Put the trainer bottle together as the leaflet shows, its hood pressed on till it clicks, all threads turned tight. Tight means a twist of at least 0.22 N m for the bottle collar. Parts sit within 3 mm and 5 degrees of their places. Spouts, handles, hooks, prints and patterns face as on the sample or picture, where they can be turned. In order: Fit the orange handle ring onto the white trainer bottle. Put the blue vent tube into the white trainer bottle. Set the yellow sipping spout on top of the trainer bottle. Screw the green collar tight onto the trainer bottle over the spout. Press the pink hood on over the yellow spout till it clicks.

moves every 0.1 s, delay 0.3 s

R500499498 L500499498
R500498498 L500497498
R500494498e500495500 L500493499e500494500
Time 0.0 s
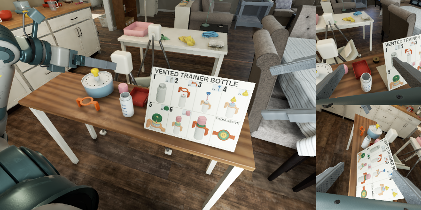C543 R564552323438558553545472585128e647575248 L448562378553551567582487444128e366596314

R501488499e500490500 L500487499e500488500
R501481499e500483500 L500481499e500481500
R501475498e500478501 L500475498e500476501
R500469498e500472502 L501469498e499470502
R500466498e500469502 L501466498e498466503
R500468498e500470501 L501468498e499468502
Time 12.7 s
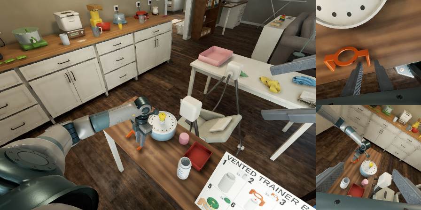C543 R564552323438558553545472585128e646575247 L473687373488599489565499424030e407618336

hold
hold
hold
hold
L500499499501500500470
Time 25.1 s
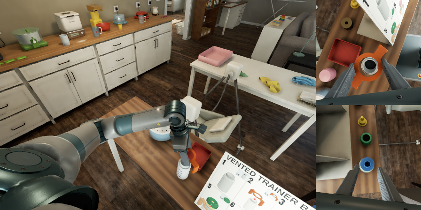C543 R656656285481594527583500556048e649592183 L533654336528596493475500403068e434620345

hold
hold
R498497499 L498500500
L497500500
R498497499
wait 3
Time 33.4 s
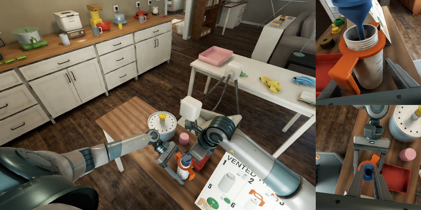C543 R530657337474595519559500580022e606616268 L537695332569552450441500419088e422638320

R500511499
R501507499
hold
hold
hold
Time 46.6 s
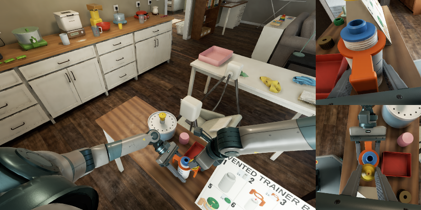C543 R537656330478595523572500569034e618545287 L537694332569553450441500419061e422638320

R497500502
R492502507
R485505515e483504513
R480508521e476507517
R483511518
R489514511
R495513504
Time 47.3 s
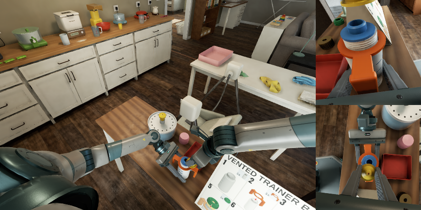C543 R533658335478595523572500569034e613547290 L537695332569552450441500419061e422638320

R499512500
hold
hold
hold
R500500498
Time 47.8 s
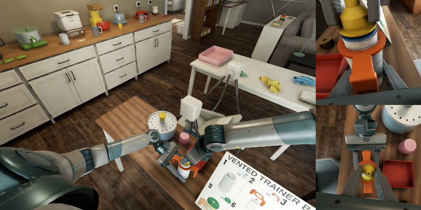C543 R530662338478595523572500569034e610551293 L537694332569553450441500419061e422638320

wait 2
R500499498500500500540
R500499498500500500540
R500499499500500500540
R500499499501500500516
hold
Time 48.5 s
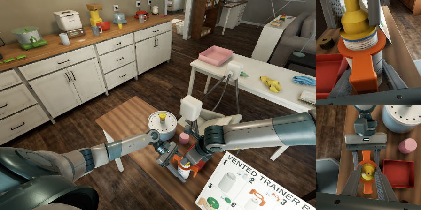C543 R530663338478595523572500569066e610551293 L537694332569553450441500419061e422638320

hold
R500496498
R500489498
R504477501
R509465505499499499500
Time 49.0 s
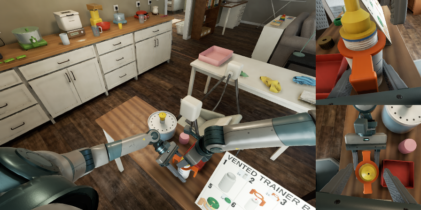C543 R530662338478595524572499569082e610552292 L537694332569552450441500419061e422638320

R521462513498498498500
R535469522497496497500e508469492
R547479531497495496500
R554488536497494496500
R556494535497495496500
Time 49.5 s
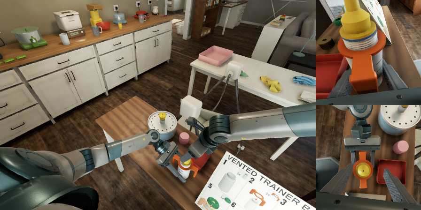C543 R536651342479595522571499570082e612541291 L538694332569552450441500419061e422638321

R558499533497495496500
R561503526498495496500
R564508517498494496500
R565513505498494496500
R564517493497494495500
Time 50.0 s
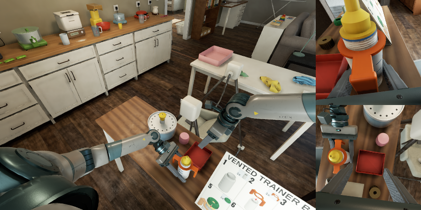C543 R557648355483597516566499575082e616541287 L537694332569553450441500419061e422638320

R562521481497495495500e521513482
R558523471497495495500e522509480
R553524463497495496500
R550526458497495496500
R547526455497495496500
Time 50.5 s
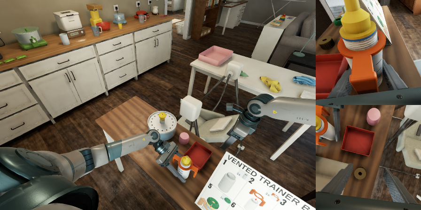C543 R586656354488599510559499581082e626548279 L537694332569552450441500419061e422638320

R546526454498495496500
R545526454498496496500e526517466
R545526453497496496500e525521465
R545526453497496496500e522519467
R545526454497495496500e521522464
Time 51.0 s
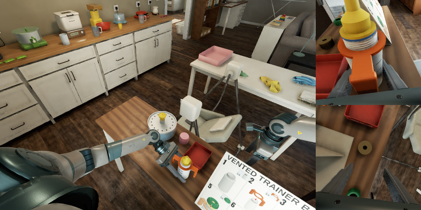C543 R606668336493600506553498585082e638553266 L537695332569552450441500419061e422638320

R544525455497495496500e520523462
R542525457497496497500e517521465
R536521462498497497500e512514474
R527515472499497498500
R517509482499498498500
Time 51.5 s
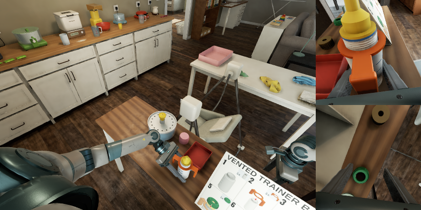C543 R625678317498600501547500588082e647561250 L537694332569553450441500419061e421638321

hold
hold
hold
hold
hold
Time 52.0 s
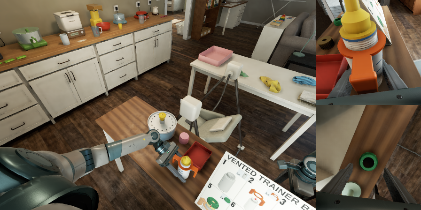C543 R633683310500600500545500590082e650563245 L537694332569553450441500419061e422638321

hold
hold
R498498500
hold
hold
R499499499
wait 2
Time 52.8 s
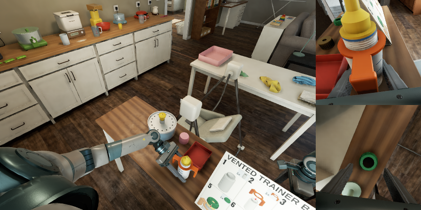C543 R632683310500600500545500590082e649563245 L537694332569553450441500419061e422638321

R496504500
R493511501
R492524502
R494533501
R496533500
R499526499
R499515499
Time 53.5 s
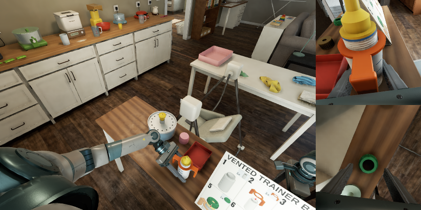C543 R631688311500600500544500590082e648567248 L537694332569553450441500419061e422638321

hold
hold
R500500499
hold
hold
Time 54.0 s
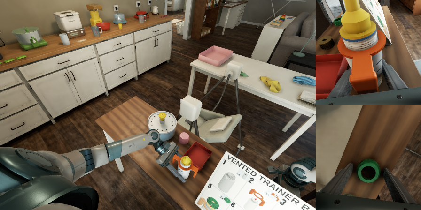C543 R630697311500600500545500590082e646572249 L537694332569553450441500419061e421638321

R499499499500500500471
hold
hold
hold
R500495499
R500488499
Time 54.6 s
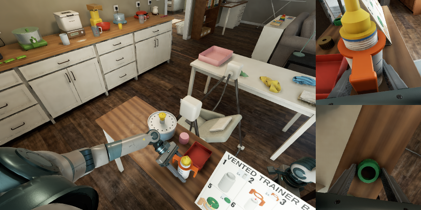C543 R630697311500600500545500590059e646572249 L537694332569553450441500419061e422638321

R495478505500498500500
R486468513500495500500
R475461524500491500500e494478519
R467460531500486500500e488478529
R461462537500483500500
